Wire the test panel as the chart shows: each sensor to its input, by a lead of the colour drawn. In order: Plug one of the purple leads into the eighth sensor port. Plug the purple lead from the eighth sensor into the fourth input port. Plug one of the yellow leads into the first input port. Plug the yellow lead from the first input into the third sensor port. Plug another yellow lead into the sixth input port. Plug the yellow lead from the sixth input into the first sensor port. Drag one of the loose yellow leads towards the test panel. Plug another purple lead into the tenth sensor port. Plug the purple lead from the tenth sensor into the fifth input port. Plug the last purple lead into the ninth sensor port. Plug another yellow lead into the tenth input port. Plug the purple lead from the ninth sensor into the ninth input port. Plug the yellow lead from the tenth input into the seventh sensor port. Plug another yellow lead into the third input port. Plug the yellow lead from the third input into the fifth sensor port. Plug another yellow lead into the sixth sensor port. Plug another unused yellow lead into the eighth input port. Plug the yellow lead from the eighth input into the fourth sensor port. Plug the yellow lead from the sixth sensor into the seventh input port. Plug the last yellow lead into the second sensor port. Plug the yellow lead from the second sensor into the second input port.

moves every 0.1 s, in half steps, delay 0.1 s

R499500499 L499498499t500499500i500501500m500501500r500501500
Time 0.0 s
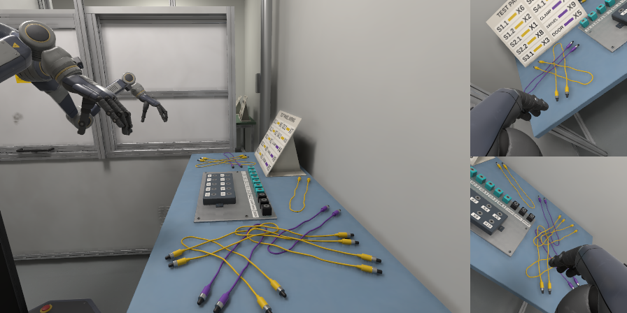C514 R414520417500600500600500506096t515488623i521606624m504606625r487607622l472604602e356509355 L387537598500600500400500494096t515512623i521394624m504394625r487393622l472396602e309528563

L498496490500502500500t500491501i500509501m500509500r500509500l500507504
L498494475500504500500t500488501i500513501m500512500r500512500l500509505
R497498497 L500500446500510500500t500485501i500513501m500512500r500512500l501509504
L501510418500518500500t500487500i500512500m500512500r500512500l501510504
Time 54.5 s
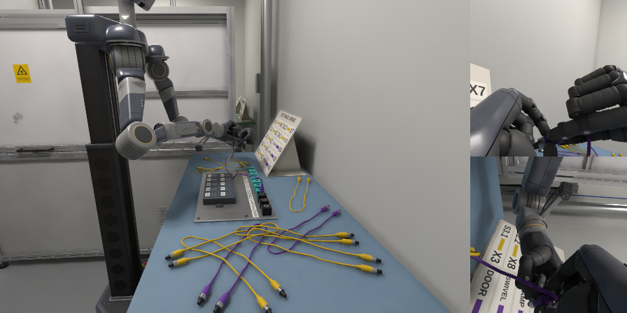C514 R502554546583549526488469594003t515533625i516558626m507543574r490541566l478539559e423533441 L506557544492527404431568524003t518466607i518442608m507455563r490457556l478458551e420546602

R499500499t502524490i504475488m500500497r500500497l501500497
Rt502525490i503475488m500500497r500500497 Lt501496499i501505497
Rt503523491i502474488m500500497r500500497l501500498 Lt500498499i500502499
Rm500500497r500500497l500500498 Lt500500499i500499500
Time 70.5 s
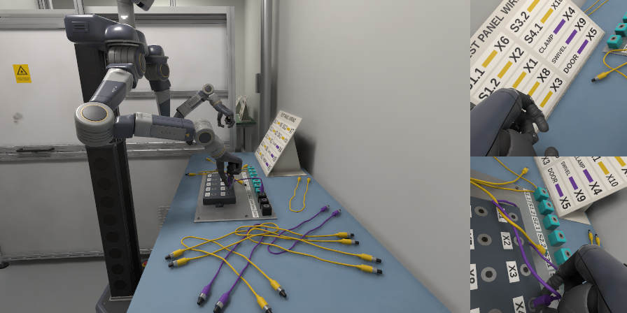C514 R490580480507600499562496578002t514534623i516556625m507546563r490543556l478542551e404518424 L482552616500600500407500537010t517471607i517435608m507457574r490460566l479461559e404548607

hold
hold
hold
hold
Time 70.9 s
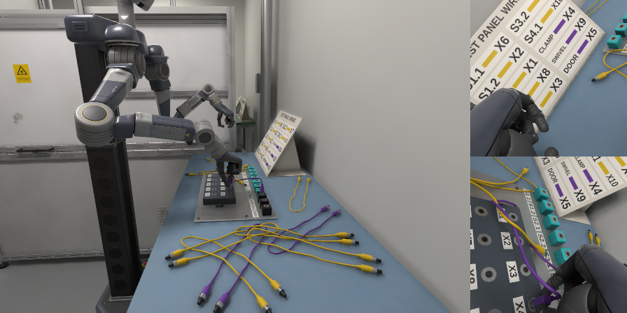C514 R490580480507600499562496578002t514534623i516556625m507546563r490543556l478542551e404518424 L482552616500600500407500537010t517471607i517435608m507457574r490460566l479461559e404548607

hold
hold
hold
hold
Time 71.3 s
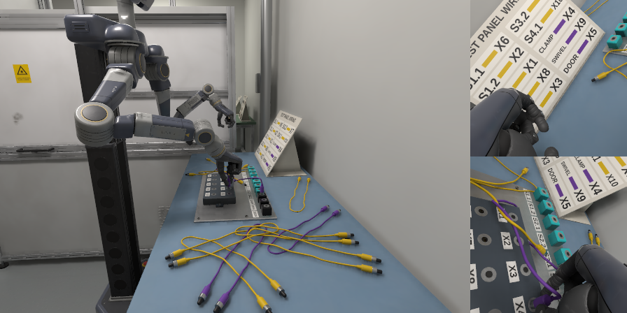C514 R490580480507600499562496578002t514534623i516556625m507546563r490543556l478542551e404518424 L482552616500600500407500537010t517471607i517435608m507457574r490460566l479461559e404548607

hold
hold
hold
hold
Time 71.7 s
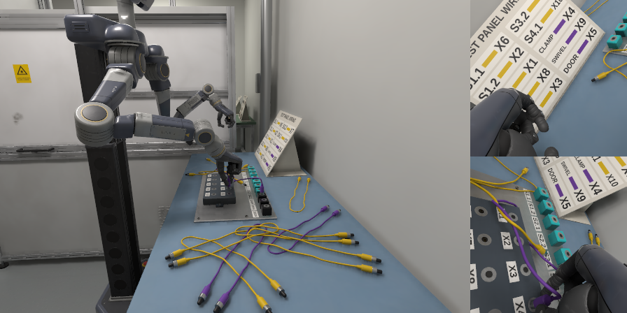C514 R490580480507600499562496578002t514534623i516556625m507546563r490543556l478542551e404518424 L482552616500600500407500537010t517471607i517435608m507457574r490460566l479461559e404548607

hold
hold
hold
hold
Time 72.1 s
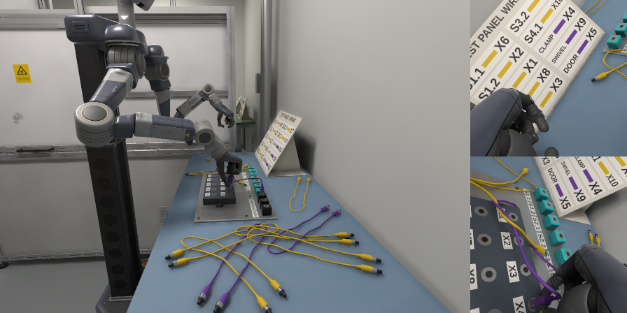C514 R490580480507600499562496578002t514534623i516556625m507546563r490543556l478542551e404518424 L482552616500600500407500537010t517471607i517435608m507457574r490460566l479461559e404548607

R497510497 L505502483
R497506497t503518494i504481492 L508506461500504500500
R497506497t501506499i501493498 L513510431500516500500
R496506499t499499500i498501500 L517514405500526500500
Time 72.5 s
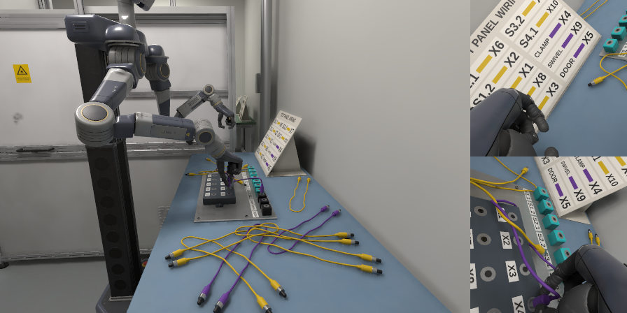C514 R490580479507600499562497578002t515534624i522556626m507545563r490543556l478542551e404518424 L484553610500600500408500539010t517471607i517435608m507457574r490460566l479461559e403548606

R497500500t500497500i495502500 L519516391500534500500
R500492497500500500500t500497500i498503500 L520518384500540500500
R499480499t501496500i499503499 L520518381499542499500
R497470500i498506499m500498504r500500503l501498502 L520520381499544499500e538490523
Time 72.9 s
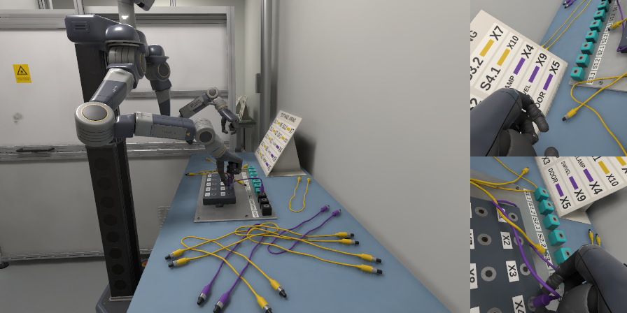C514 R490579479506600499562497578007t514531624i516560626m507545563r490543556l478542551e404518424 L489557585499600500422499563010t517471607i517435608m507457574r490460566l479461559e406548605

R497464500t501500500m500499504r500499504l500499503 L520522381499544499500e553484528
R499462501i499503500m500500505r500498507l501498505 L520522381499544499500
R497470503m500500503r500499504l500499503 L521522383499544499500
R499482501r500501503l501498503 L521522385499542499500
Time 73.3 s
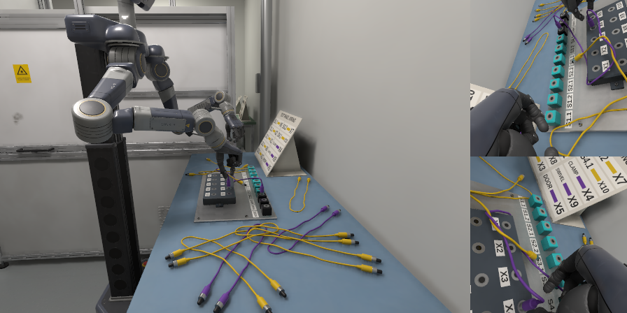C514 R490571479507600499562497578010t515530624i515565625m507544568r490541562l478540555e404515422 L493562559499600501448499585010t517471607i517435608m507457574r490460566l479461559e418545610

Rt500500501m500498504r500500502l501499503 L521522383499542499500
Rr500500502 L521524380499542499500
Rm499499503 L521526383497540497500
Rm499500502r500499501l500500501 L521528385497538497500
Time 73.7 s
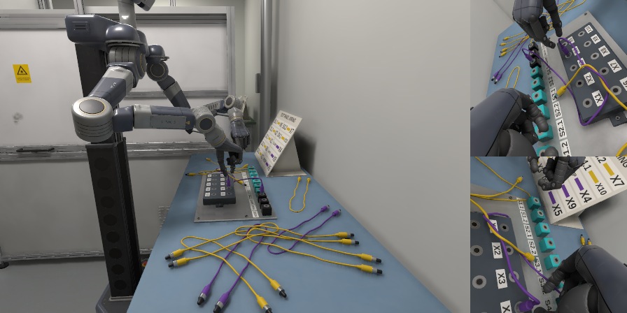C514 R490570479506600499562497578009t515530625i515565625m507542572r490541564l479539558e404514421 L498568532499600502478498597010t517471607i517435608m507457574r490460566l479461559e437537607

R496498502r500499501 L520530392499534499500
Rm500501501r500499501 L519530400497530500500
Rm500501501 L515530417496520499500
Rm500501501 L510530437497510497500
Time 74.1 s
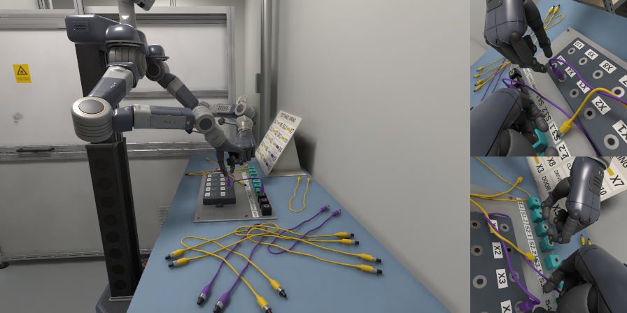C514 R490570479506600499562497578009t515530625i515565625m506542573r490540566l479539559e404514421 L503575509499600501502499600010t517471607i517435608m507457574r490460566l479461559e453527592

Rm500501501 L506526463497504497500
L505518483
L501510496499500499500
hold
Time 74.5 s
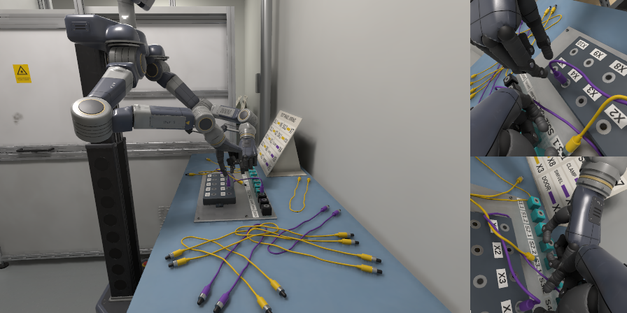C514 R490570479506600499562497578010t515530625i515565625m506543574r490540566l479539559e404514421 L504580501500600501506499600010t517471607i517435608m507457574r490460566l479461559e455524582

hold
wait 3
R499498504 L499498504
hold
hold
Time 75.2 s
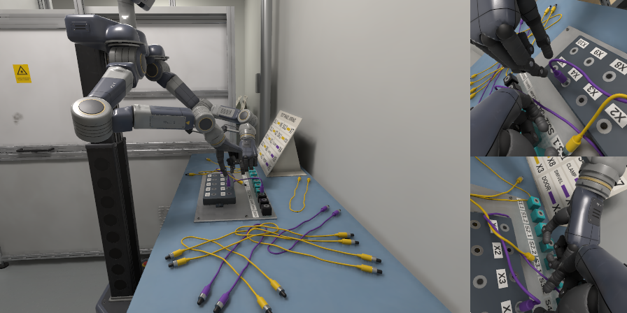C514 R490570479506600499562497578010t515530625i515565625m506543574r490540566l479539559e404514421 L504580501500600500506500600010t517471607i517435608m507457574r490460566l479461559e455524582

hold
L495498503500480500500e494510519
L492500506500462500500
L491510508499464499500
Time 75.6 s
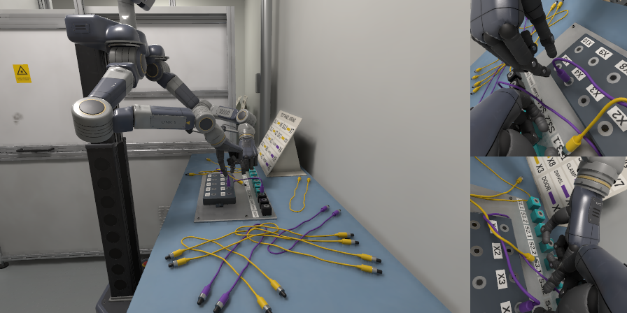C514 R490570479506600499562497578010t515530625i515565625m506543574r490540566l479539559e404514421 L504580501500600501495499600010t517471607i517435608m507457574r490460566l479461559e455525584

L493520505499474499500
L495534503500486500500
L497542503
L499540501
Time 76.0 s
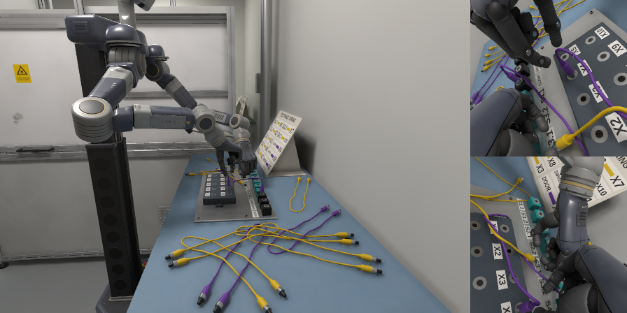C514 R490570479506600499562497578010t515530625i515565625m506543574r490540566l479539559e404514421 L503585502500600500479500598010t517471607i517435608m507457574r490460566l479461559e450530587

L497532500
L496522502
L497514503
L498508506
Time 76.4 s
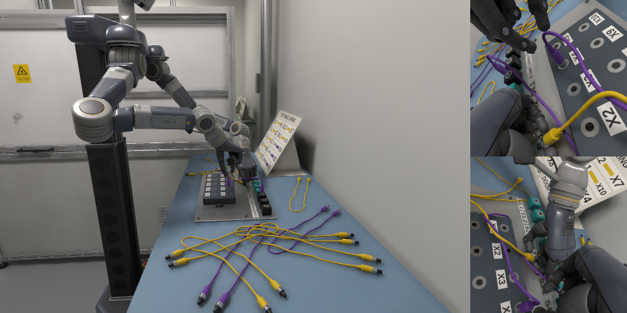C514 R490570479506600499562497578010t515530625i515565625m506543574r490540566l479539559e405514421 L503593502500600500479500598010t517471607i517435608m507457574r490460566l479461559e449531585

L496504507
hold
Lt500497500i500504500
L497498503t500496500i500505500
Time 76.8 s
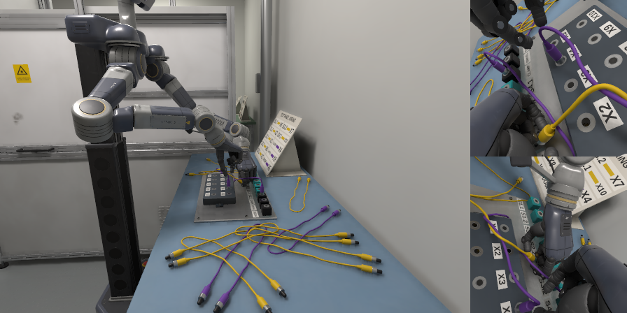C514 R490570479506600499562497578010t515530625i515565625m506543574r490540566l479539559e405514421 L503594503500600500479500598010t517471607i517435608m507457574r490460566l479461559e449531585

Li501505500
Lt500497500i501505500
Li501505500
Lt500502499i500501499
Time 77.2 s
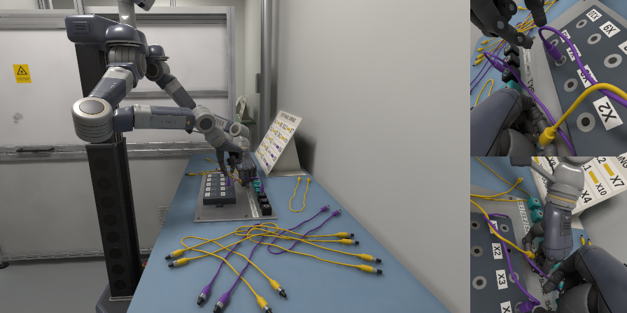C514 R490570479506600499562497578010t515530625i515565625m506543574r490540566l479539559e405514421 L503594503500600500479500598003t517467607i518441608m507457574r490460566l479461559e449531585

Lt500499498i500503498m500500499r500500499l500500499
Lt501495497i501505497m500500497r500500497l500500497
Lt501493497i501506497
Lm500500497r500500497l501500497
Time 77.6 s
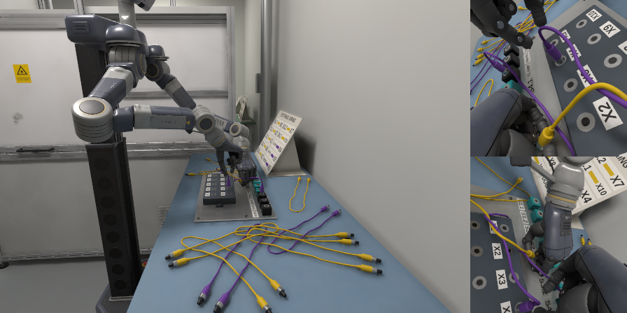C514 R490570479506600499562497578010t515530625i515565625m506543574r490540566l479539559e405514421 L503594503500600500479500598002t517467606i519443607m507457573r490460565l479460558e449531585

Lt501493498i501507497m500500497r500500497
Lm500500497r500500497l500500498
Lm500500497r500500497l500500498
L497492503t501493497i502508496m500500497r500500497l500500498
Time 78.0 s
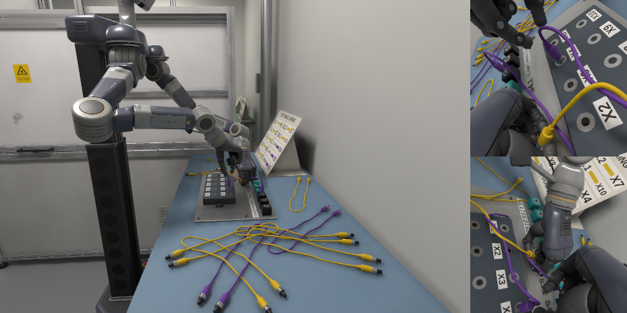C514 R490570479506600499562497578010t515530625i515565625m506543574r490540566l479539559e405514421 L503594503500600500479500598001t518465606i519443608m507457569r490460561l479460555e449531585

L497484503
L499476501m500500497r500499498l500499498
L499468501
L499462501
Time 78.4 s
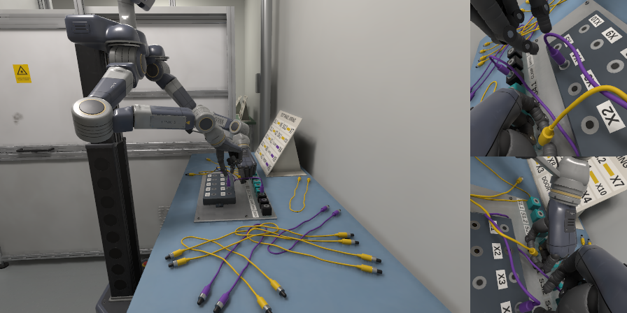C514 R490570479506600499562497578010t515530625i515565625m506543574r490540566l479539559e405514421 L503590503500600500479500598000t518465606i520444608m507457565r490459558l479460552e449531586

L499464501m500499499r499499499l500499499
L497478503
hold
Lm500499499r500499499
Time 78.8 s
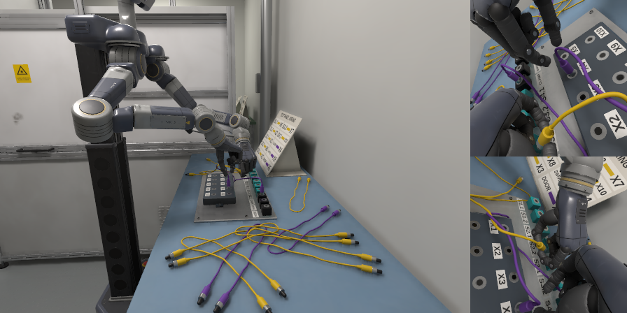C514 R490570479506600499562497578010t515530625i515565625m506543574r490540566l479539559e405514421 L503584503500600500479500598001t518465606i520444608m507456563r490458557l478459551e450530588

hold
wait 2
L499496501
L499482504t502489495i501511494r500499500
R497496503t500498500i500501500 L499466507497498500500t502487494i501513492
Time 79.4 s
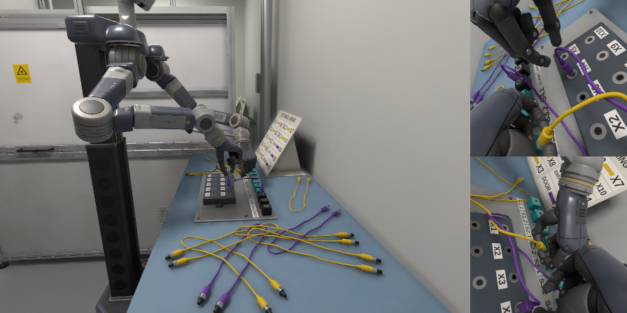C514 R490570479506600499562497578010t515530625i515565625m506543574r490540566l479539559e405514421 L503584503500600500479500598001t518465606i520444608m507455563r490458556l478459551e450530588

R498486511 L500450521489486506500t502487494i501513492e496502529
R500470524498498496500i500501500 L501440538481474513500t500494498i500505498r500500499
R503454554495490488500 L503442554471462517500t500493497i500506498
R505444579492482482500e549494498 L504452562462452519500t501492496i501507497
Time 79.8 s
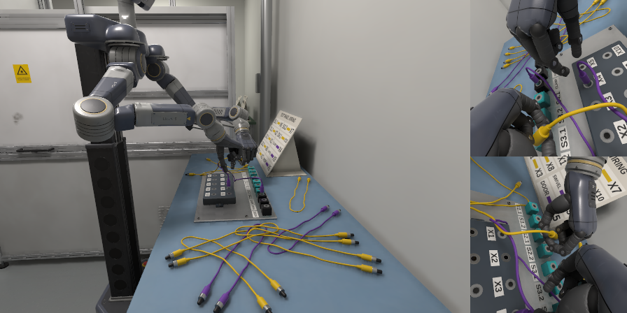C514 R491566483509600498561496579012t515528625i515566625m506544574r490540566l479539559e406514421 L503573508495599489465508593000t518460605i521450605m507455562r490457556l478459551e448532594

R506440599490476475500 L504462568456446517500t501491494i501508495
R508442606490474469500 L503470569454446513500t501490494i502509494
R508446606491472468500 L500474569452448509500t501488493i502511493
R506450604492470466500 L498478568455450503500
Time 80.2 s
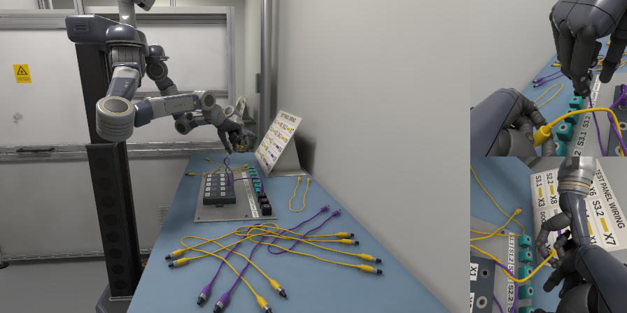C514 R493553504529596494544492590012t515528625i515566625m506544574r490540566l479539559e418514423 L505564522495589454430530565000t518460605i520450606m507455562r490457556l478459551e428543601

R508456606495470466500 L498484568459454498500t501487493
R509460604498472466500 L498488568466460496500i502512493
R511468603499474467500 L500490564477472496500
R510478597500476470500 L501492557484484497500t502486492
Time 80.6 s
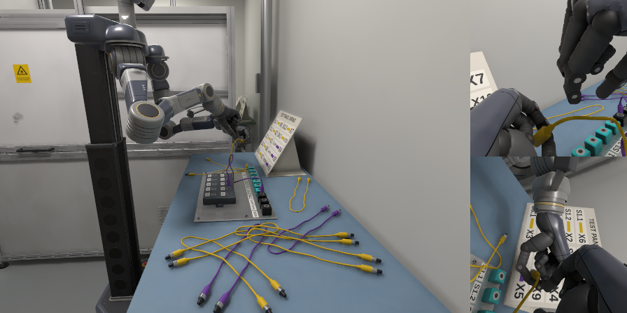C514 R497543527553585500521488597012t515528625i515566625m506544574r490540566l479539559e435518431 L505560536515572432415545528000t518460606i520450607m507455562r490457556l478459551e404549596

R512492583500482479500 L501496544t501489494i502509494
R512504564501490487500 L502498528499498499500
R508512539502494494500 L499498513500500500500
R503516518503498497500
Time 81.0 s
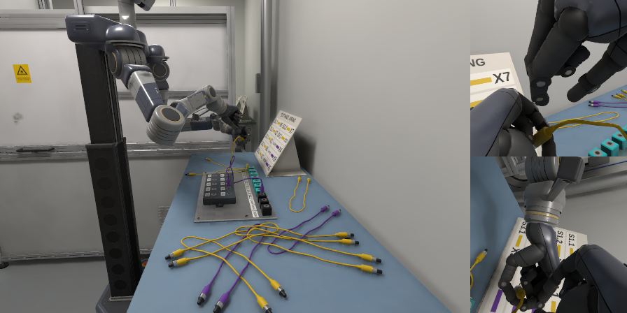C514 R500542544563577506507486599012t515528625i515566625m506544574r490540566l479539559e445522442 L506559544520568429414547521000t518460606i519450607m507455562r490457556l478459551e399550593

R498512506
hold
hold
hold
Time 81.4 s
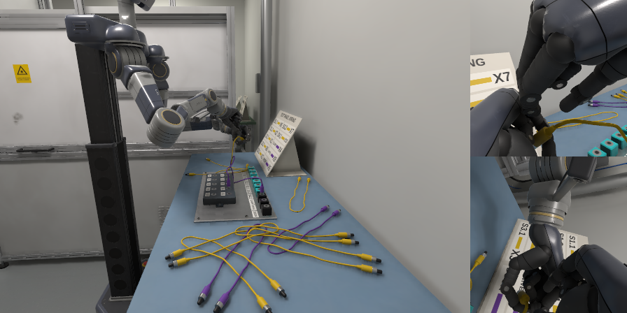C514 R500544546564577507507485599012t515528625i515566625m506544574r490540566l479539559e445524444 L506559544520568429414547522000t518460606i519450607m507455562r490457556l478459551e399550593

hold
hold
hold
hold
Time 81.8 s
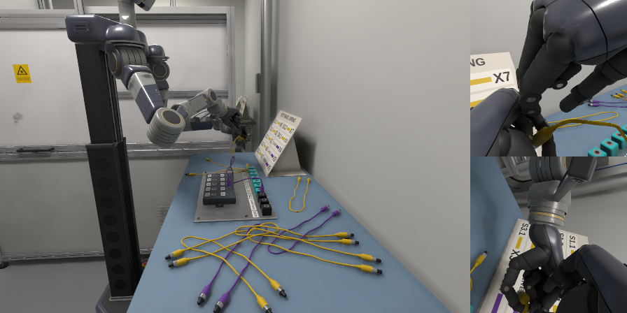C514 R501544546564577507507485599012t515528625i515566625m506544574r490540566l479539559e445524444 L506559544519568429414547522000t518460606i519450607m507455562r490457556l478459551e399550593

hold
R499498501
hold
hold
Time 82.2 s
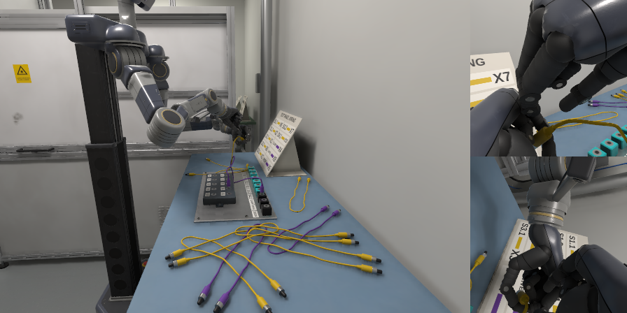C514 R501544546564577507507485599012t515528625i515566625m506544574r490540566l479539559e445523444 L506559544519568429414547522000t518460606i519450607m507455562r490457556l478459551e399550593

hold
hold
hold
hold
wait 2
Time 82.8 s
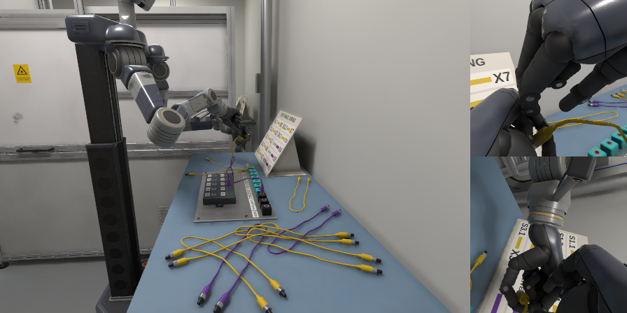C514 R501544546564577507507485599012t515528625i515566625m506544574r490540566l479539559e445523444 L506559544519568429414547522000t518460606i519450607m507455562r490457556l478459551e399550593

hold
hold
hold
hold
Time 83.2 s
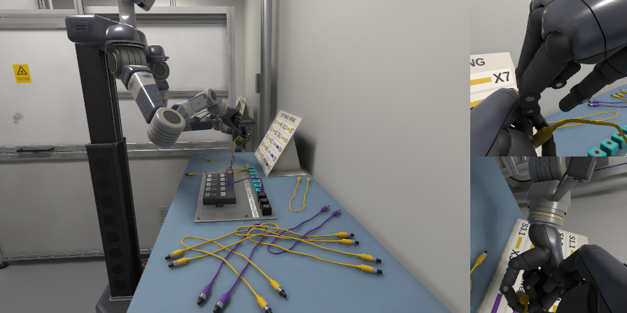C514 R501544546564577507507485599012t515528625i515566625m506544574r490540566l479539559e445523444 L506559544519568429414547522000t518460606i519450607m507455562r490457556l478459551e399550593

hold
hold
hold
hold
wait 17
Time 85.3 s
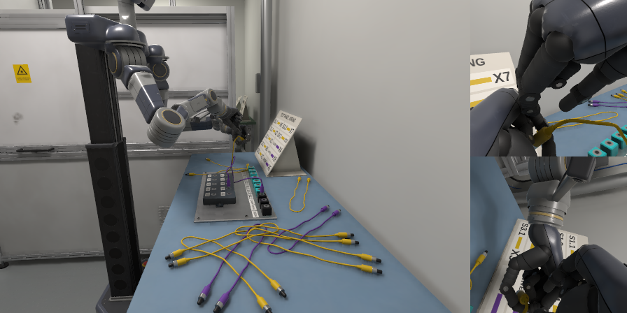C514 R501544546564577507507485599012t515528625i515566625m506544574r490540566l479539559e445523444 L506559544519568429414547522000t518460606i519450607m507455562r490457556l478459551e399550593

hold
hold
hold
hold
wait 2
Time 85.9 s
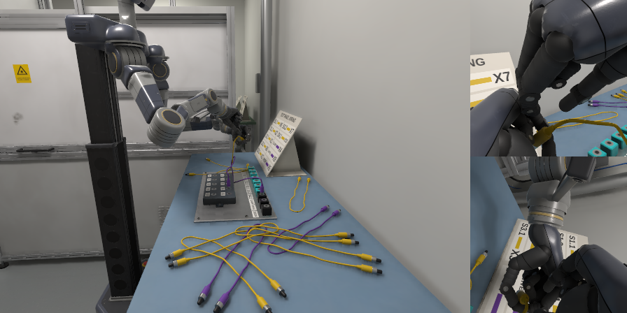C514 R501544546564577507507485599012t515528625i515566625m506544574r490540566l479539559e445523444 L506559544519568429414547522000t518460606i519450607m507455562r490457556l478459551e399550593

hold
hold
hold
hold
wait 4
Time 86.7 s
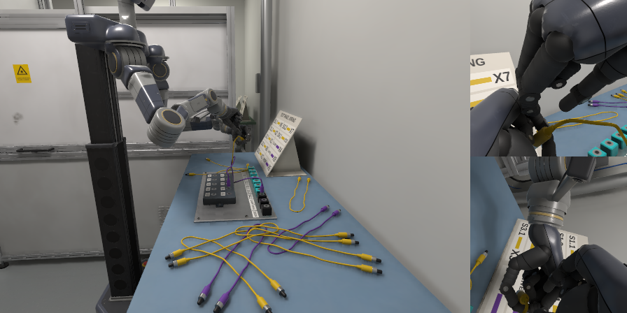C514 R501544546564577507507485599012t515528625i515566625m506544574r490540566l479539559e445523444 L506559544519568429414547522000t517460606i519450607m507455562r490457556l478459551e399550593

hold
hold
hold
hold
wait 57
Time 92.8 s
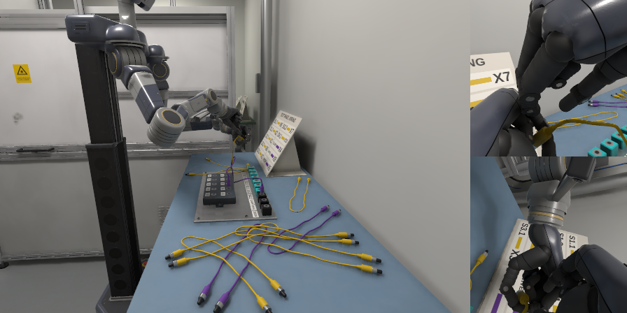C514 R501544546564577507507485599012t515528625i515566625m506544574r490540566l479539559e445523444 L506559544519568429414547522000t517460606i519450607m507455562r490457556l478459551e399550593

hold
hold
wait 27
R493492499 L492500506503498500500
R486482498 L485504511508498499500
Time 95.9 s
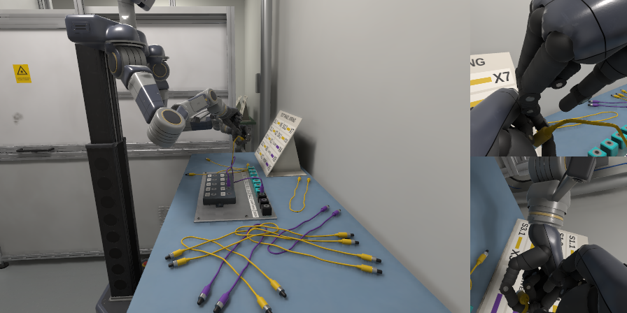C514 R500544546564577507507485599012t515528625i515566625m506544574r490540566l479539559e445523444 L506559544520568430414547522000t517460606i519450607m507455562r490457556l478459551e399550593

R479470497 L474506514521494503500
R473462497 L466508518534490506500
R470458498 L460510521543488509500i502510493
R472460499 L459514522549488508500t502487492i503511492
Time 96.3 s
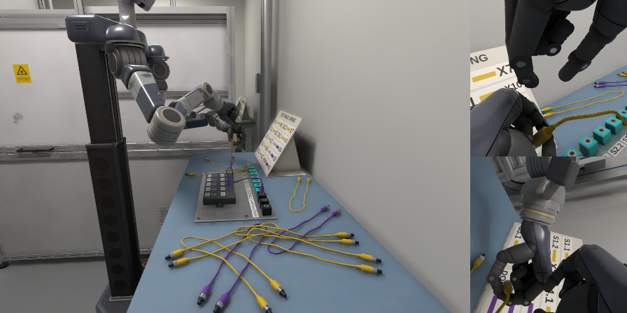C514 R496537545564577507507485599012t515528625i515566625m506544574r490540566l479539559e445523443 L500562548521581445412540525000t517460606i519450607m507455562r490457556l478459551e393550590

R477468499 L460516524550486510500t502486491i503512491
R484478500e513486498 L462520525550486513500t502485491
R492490501e508490499 L462524525550486513500
L463526524550486513500
